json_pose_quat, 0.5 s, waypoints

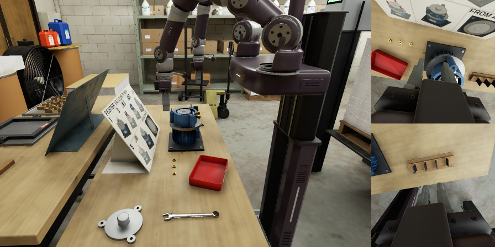R 263 -411 239, 0 0 -100, 1 -100 0, 20. L 432 -34 216, 0 1 -100, 0 -100 -1, 40. Base. Camera 373 892 534, -2 -92 -40, -100 3 -1
{"right": {"position": [0.263, -0.411, 0.239], "rotation": [0.002, 1.000, 0.004, 0.002], "gripper": 0.020}, "left": {"position": [0.432, -0.034, 0.216], "rotation": [0.005, -1.000, -0.002, 0.002], "gripper": 0.040}, "base": [0.000, 0.000, 0.000]}

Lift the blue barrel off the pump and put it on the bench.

{"left": {"position": [0.416, -0.100, 0.207], "rotation": [0.001, -1.000, -0.001, 0.005]}}
